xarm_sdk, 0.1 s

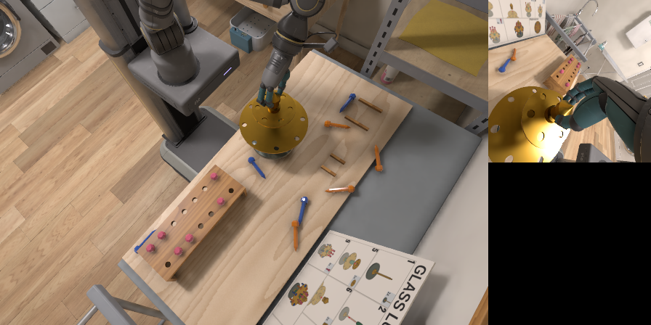R 472 -6 239, 0 0 -100, -4 -100 0, 26, tips 13 20 104, 20 58 105, 5 59 106. Base. Camera 708 -325 804, -30 24 -92, 76 64 -8
arm.set_servo_cartesian([472.2, -5.5, 238.8, 179.9, 0.2, -2.3])
arm.set_gripper_position(275)
arm.move_thumb(13.3, 20.0, 104.3)
arm.move_index(19.9, 58.4, 105.1)
arm.move_middle(5.3, 58.9, 105.5)
base.move(0.0, 0.0, 0.0)

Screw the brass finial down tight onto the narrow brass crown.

arm.set_servo_cartesian([472.0, -5.8, 238.2, 179.9, 0.2, -4.3])
arm.set_gripper_position(128)
arm.move_thumb(13.3, 21.0, 104.3)
arm.move_index(19.9, 59.4, 105.1)
arm.move_middle(5.3, 58.9, 104.5)
base.move(-0.1, 0.2, 0.0)
